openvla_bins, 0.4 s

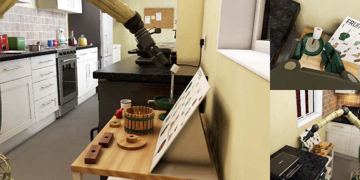R 122 -131 1163, 59 81 9, -15 21 -97, 56. Camera 400, 1 -98 -22

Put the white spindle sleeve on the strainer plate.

164 115 121 132 101 176 127
